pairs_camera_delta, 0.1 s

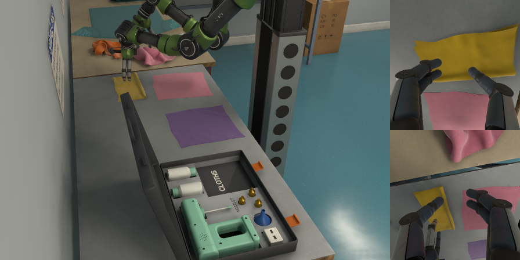R -254 -424 1945, 2 83 56, 98 -12 14, 42, tips 0 -30 146, 12 29 146, -12 29 146. L -316 -257 1835, -8 88 47, -4 -47 88, 50, tips 0 34 145, 12 -33 147, -12 -33 147. Base. Camera 884, 0 -83 -56

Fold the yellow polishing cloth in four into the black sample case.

R: grip=+1 thumb thumb_x=+0 thumb_y=+0 thumb_z=+0 index index_x=+0 index_y=+0 index_z=+0 middle middle_x=+0 middle_y=+0 middle_z=+0 | L: position x=-2 y=-1 z=+9 rotation rx=+3.5 ry=-6.9 rz=-7.7 grip=+1 thumb thumb_x=+0 thumb_y=+0 thumb_z=+0 index index_x=+0 index_y=+0 index_z=+0 middle middle_x=+0 middle_y=+0 middle_z=+0 | base forward=+0 left=+0 turn_left=+0.0
